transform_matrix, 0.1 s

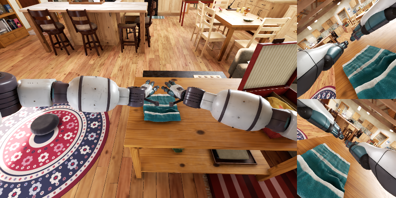R 761 -154 871, 26 4 -97, 95 18 26, 35, tips 73 128 92, 37 177 119, 6 190 126. L 766 5 873, 26 -4 -96, -94 20 -26, 35, tips 73 -128 92, 37 -177 120, 6 -190 126. Base. Head 0 45. Camera 195 0 1449, 71 0 -71, 0 -100 0
right matrix: -0.180 0.949 0.259 0.761 0.984 0.177 0.035 -0.154 -0.012 0.261 -0.965 0.871; gripper: 0.035; thumb: 0.073 0.128 0.092; index: 0.037 0.177 0.119; middle: 0.006 0.190 0.126
left matrix: -0.200 -0.944 0.261 0.766 -0.980 0.197 -0.038 0.005 -0.015 -0.263 -0.965 0.873; gripper: 0.035; thumb: 0.073 -0.128 0.092; index: 0.037 -0.177 0.120; middle: 0.006 -0.190 0.126
base: 0.000 0.000 0.000
head: -0.002 0.785

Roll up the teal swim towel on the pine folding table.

right index: 0.037 0.177 0.120
left gripper: 0.048; thumb: 0.096 -0.088 0.117; index: 0.034 -0.159 0.137; middle: 0.006 -0.173 0.140
